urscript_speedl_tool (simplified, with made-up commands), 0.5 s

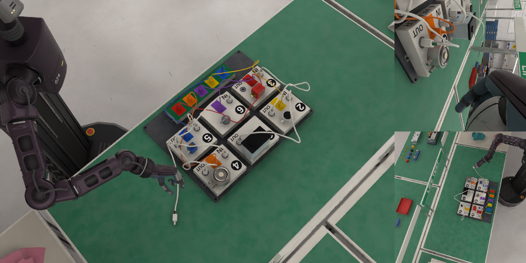R -141 1324 439, 39 67 -64, 86 -3 50, 16, tips 12 20 104, 13 60 105, 5 36 62, -8 34 55, -18 33 50. Base. Camera 1486, -5 90 44, 100 5 0

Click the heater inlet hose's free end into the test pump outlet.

speedl(in_tool([0.108, -0.069, 0.170, 0.69, 0.00, 0.56]), a=5)
rq_move(205)
set_thumb([0.000, 0.000, 0.000])
set_index([0.000, 0.000, 0.000])
set_middle([0.000, 0.000, 0.000])
set_ring([0.000, 0.000, 0.000])
set_little([0.000, 0.000, 0.000])
set_base([0.000, 0.000, 0.000])
